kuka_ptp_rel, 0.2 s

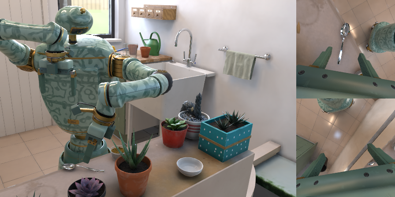R joints 134 3 -94 92 -92 106 -127, 408 58 157, 0 0 -100, 0 100 0, 110. L joints 103 45 -86 76 -106 102 -89, 605 248 32, 0 -33 -94, -100 -4 1, 69. Torso joints 232. Camera 1299 503 476, -94 -11 -33, -13 99 4

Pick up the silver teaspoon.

L: PTP_REL {A1 -1.22, A2 -2.62, A3 0.01, A4 -3.25, A5 0.09, A6 -1.33, A7 -0.02}
L: GRIP(67.6)
